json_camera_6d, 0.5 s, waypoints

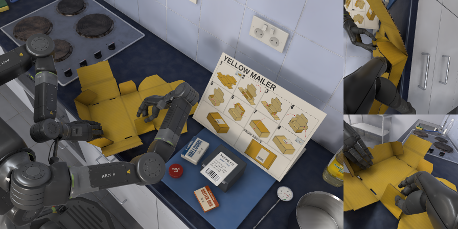R -98 20 1299, -34 75 57, -70 -60 38, 9, tips 19 45 121, 21 87 129, 8 52 126, -12 72 122, -28 103 103. L -338 88 1286, -14 14 98, -99 7 -15, 96, tips 15 12 123, 21 -106 124, 4 -106 125, -13 -107 122, -28 -105 102. Base. Camera 1108, 1 -61 -80
{"right": {"position": [-0.098, 0.020, 1.299], "rotation": [-0.624, 0.271, -0.733, -0.704, -0.602, 0.376], "gripper": 0.009, "thumb": [0.019, 0.045, 0.121], "index": [0.021, 0.087, 0.129], "middle": [0.008, 0.052, 0.126], "ring": [-0.012, 0.072, 0.122], "little": [-0.028, 0.103, 0.103]}, "left": {"position": [-0.338, 0.088, 1.286], "rotation": [0.089, 0.988, -0.126, -0.986, 0.070, -0.151], "gripper": 0.096, "thumb": [0.015, 0.012, 0.123], "index": [0.021, -0.106, 0.124], "middle": [0.004, -0.106, 0.125], "ring": [-0.013, -0.107, 0.122], "little": [-0.028, -0.105, 0.102]}, "base": [0.000, 0.000, 0.000]}

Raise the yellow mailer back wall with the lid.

{"right": {"position": [-0.093, 0.027, 1.293], "rotation": [-0.726, 0.178, -0.665, -0.579, -0.679, 0.451], "gripper": 0.000, "thumb": [0.014, 0.046, 0.120], "index": [0.021, 0.093, 0.127], "middle": [0.005, 0.040, 0.119], "ring": [-0.012, 0.072, 0.122], "little": [-0.028, 0.104, 0.103]}, "left": {"position": [-0.338, 0.088, 1.286], "rotation": [0.089, 0.988, -0.126, -0.986, 0.070, -0.151], "gripper": 0.096, "thumb": [0.016, 0.012, 0.123], "index": [0.021, -0.106, 0.124], "middle": [0.004, -0.107, 0.125], "ring": [-0.013, -0.106, 0.121], "little": [-0.028, -0.105, 0.102]}, "base": [0.000, 0.000, 0.000]}
